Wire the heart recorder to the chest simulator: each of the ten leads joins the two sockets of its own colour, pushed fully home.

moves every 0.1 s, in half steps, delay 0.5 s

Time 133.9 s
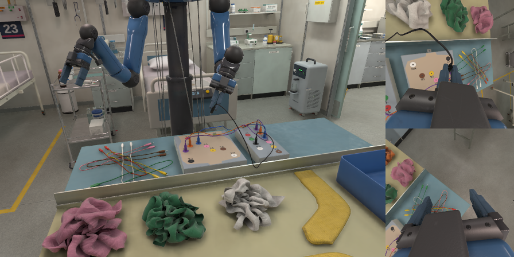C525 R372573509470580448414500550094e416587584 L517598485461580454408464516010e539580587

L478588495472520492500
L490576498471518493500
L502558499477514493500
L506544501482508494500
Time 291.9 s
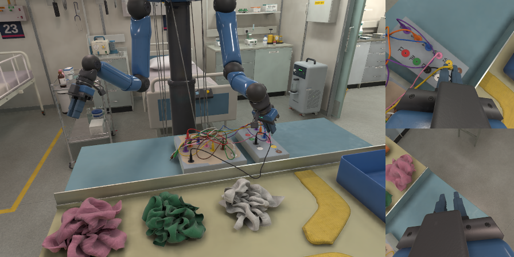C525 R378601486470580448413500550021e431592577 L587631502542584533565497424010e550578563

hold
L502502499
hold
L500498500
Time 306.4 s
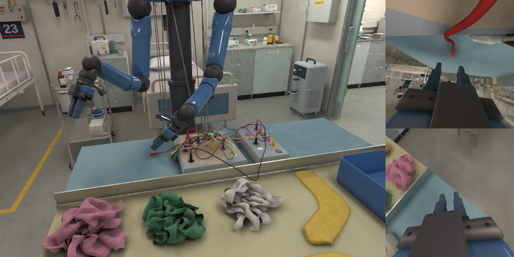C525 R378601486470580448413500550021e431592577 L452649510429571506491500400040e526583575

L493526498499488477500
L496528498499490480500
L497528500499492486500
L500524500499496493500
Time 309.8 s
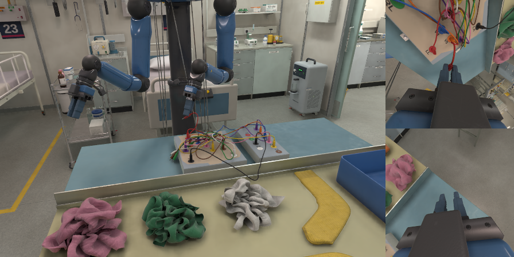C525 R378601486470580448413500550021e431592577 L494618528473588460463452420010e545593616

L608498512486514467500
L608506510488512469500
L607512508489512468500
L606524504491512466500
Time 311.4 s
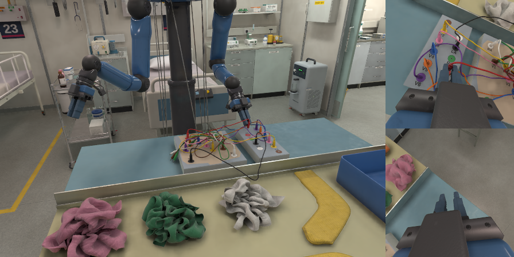C525 R378601486470580448413500550021e431592577 L566637535526572435409496459010e536584651

L503510500
L503516500
L500518500
L500516500
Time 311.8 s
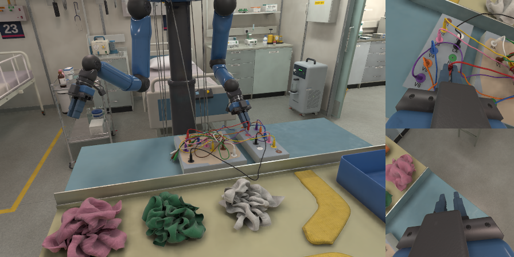C525 R378601486470580448413500550021e431592577 L566640535529570435408500460010e537584651

L500514500
L501514502
L501510502
hold
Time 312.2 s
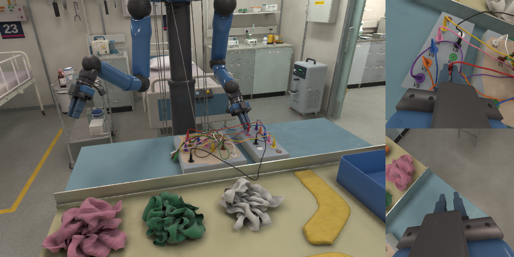C525 R378601486470580448413500550021e431592577 L566642535528570435408500460010e537584651

hold
hold
L501516502504500502500
L500522503506500501500
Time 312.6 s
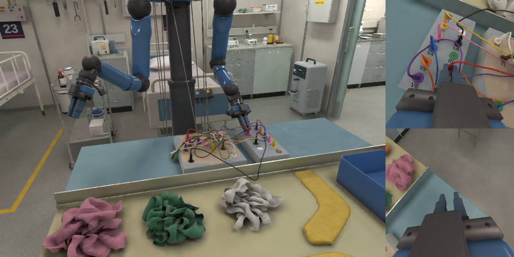C525 R378601486470580448413500550021e431592577 L566644535529570434408500460010e537585650

L500520503506500501500
L501522504
L501524504507500505500
L501524504
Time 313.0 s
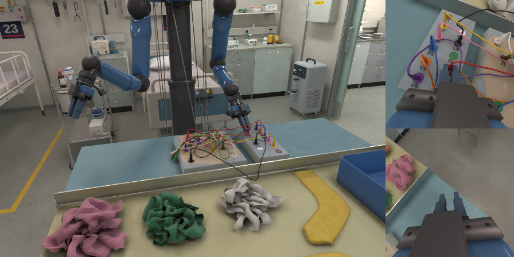C525 R378601486470580448413500550021e431592578 L566645535529570434408500460010e537585650

hold
hold
L499524506
L499524508
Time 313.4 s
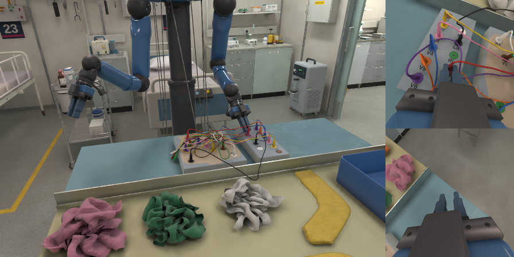C525 R378601486470580448413500550021e431592578 L566646535529569434408501460010e538585649

hold
hold
L500524503
L503524500
L501526502510500502500
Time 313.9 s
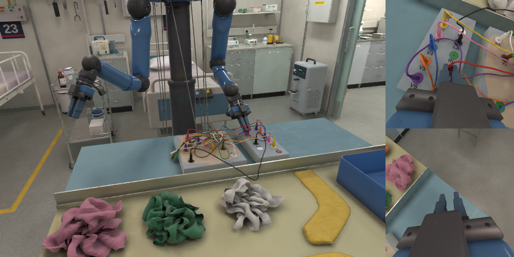C525 R378601486470580448413500550021e431592578 L566646535529569434408500461010e537585650

L501528504
hold
L501528504509498505500
hold
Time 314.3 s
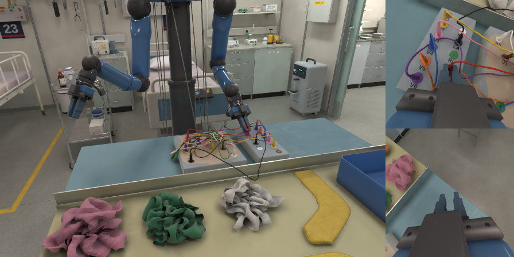C525 R378601486470580448413500550021e431592577 L566646535529570434408500460010e537585650

hold
L501514502504500502500
L501508502
L502502499503500500500
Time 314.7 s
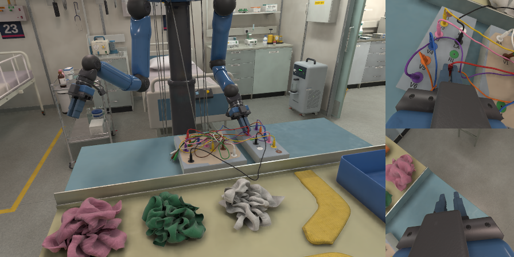C525 R378601486470580448413500550021e431592578 L566647535529570435408501461010e537585649

L502498499500500500500
L502496499
hold
hold
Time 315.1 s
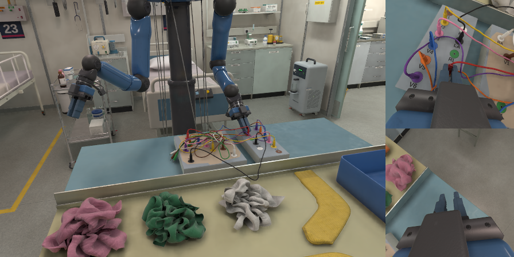C525 R378601486470580448413500550021e431592577 L566647535528571435408500460010e537585649

L502498499499500498511
L502500499
hold
L501500502
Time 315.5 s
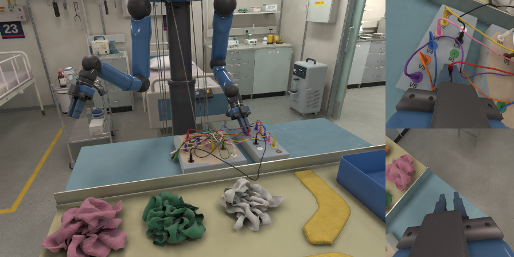C525 R378601486470580448413500550021e431592577 L566647535528571436408500460010e537585649

L496498511
L491492523
L486474527503496503500
L482456525502492506500
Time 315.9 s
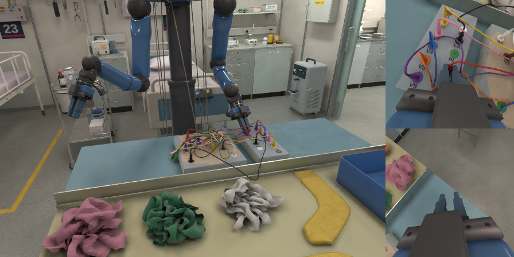C525 R378601486470580448413500550021e431592577 L566647535528571435408501460010e537585649

L475444520505488509500
L469438512509482514519
L463440499511476517500
L455444485511474517500
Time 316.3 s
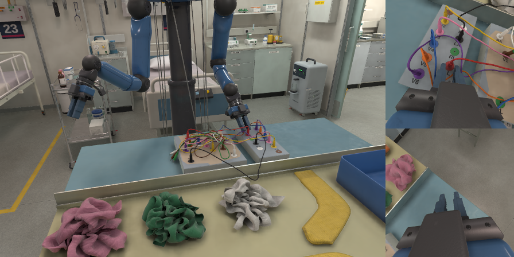C525 R378601486470580448413500550021e431592577 L565645538528571436408500460021e538584652

L450450474512474518500
L447458466514474520500
L443464462512472518500
L442470457512472518500
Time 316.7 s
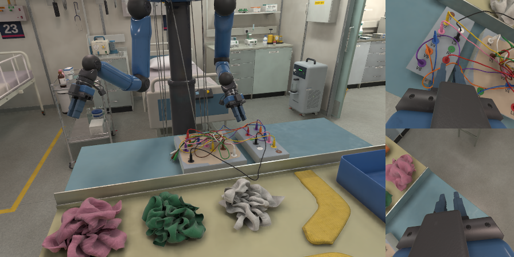C525 R378601486470580448413500550021e431592577 L558633542529576442414495450022e544582656

L444476453512474518500
L444480450512474518500
L444484447514474520500
L444488447512474521500
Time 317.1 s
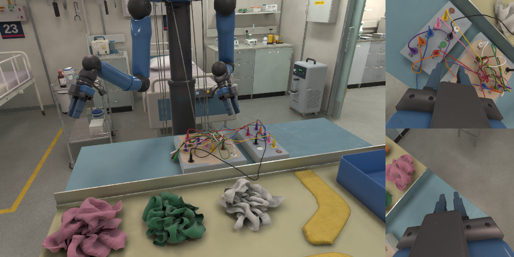C525 R378601486470580448413500550021e431592577 L547622536528585456427489433040e550588641

L444490447509474521500
L443494446508476519500
L444498445506476521500
L444500445505474522500
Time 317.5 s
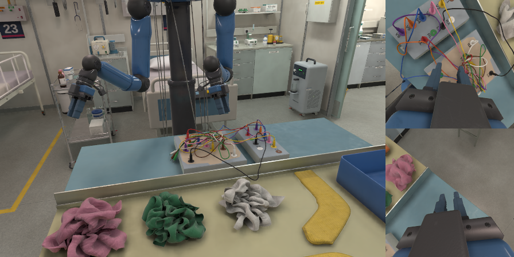C525 R378601486470580448413500550021e431592577 L535617526524592470445487418040e545593617

L444502445509474521500
L444508445514474520500
L446516446517474517500
L450524451517474517500
